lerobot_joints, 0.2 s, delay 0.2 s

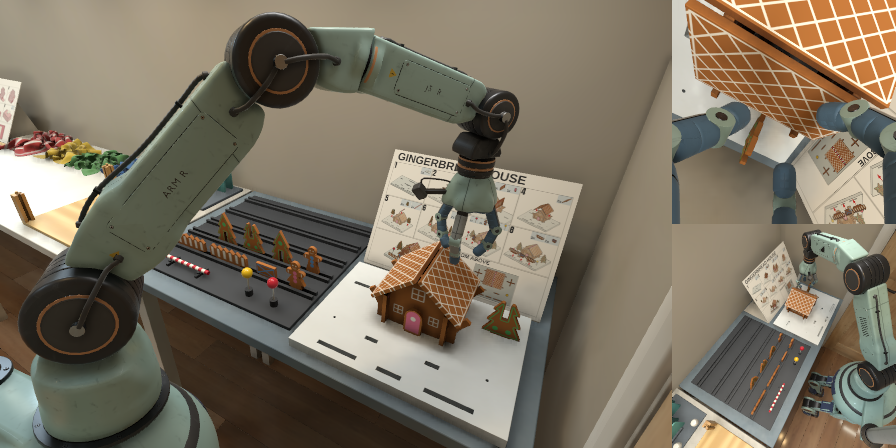R joints 47 32 72 5 72 -40, 383 -421 185, -5 -1 -100, 99 -14 -4, 52, tips 0 -34 146, 29 17 147, -29 17 146. Torso joints 226. Base. Camera -268 -434 573, 81 33 -49, 38 -92 1
{"j1.pos": 46.9, "j2.pos": 31.5, "j3.pos": 71.7, "j4.pos": 5.1, "j5.pos": 71.5, "j6.pos": -40.3, "grip.pos": 36, "thumb_x.pos": 0.0, "thumb_y.pos": -34.4, "thumb_z.pos": 146.3, "index_x.pos": 29.0, "index_y.pos": 17.0, "index_z.pos": 146.6, "middle_x.pos": -28.6, "middle_y.pos": 17.0, "middle_z.pos": 146.2, "t1.pos": 225.9, "forward.pos": 0.0, "left.pos": 0.0, "turn_left.pos": 0.0}

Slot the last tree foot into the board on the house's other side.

{"j1.pos": 38.7, "j2.pos": 21.6, "j3.pos": 85.2, "j4.pos": 5.2, "j5.pos": 67.3, "j6.pos": -32.5, "grip.pos": 36, "thumb_x.pos": 0.0, "thumb_y.pos": -34.2, "thumb_z.pos": 146.2, "index_x.pos": 29.2, "index_y.pos": 16.9, "index_z.pos": 146.6, "middle_x.pos": -28.3, "middle_y.pos": 17.2, "middle_z.pos": 145.7, "t1.pos": 225.9, "forward.pos": 0.0, "left.pos": 0.1, "turn_left.pos": 0.0}
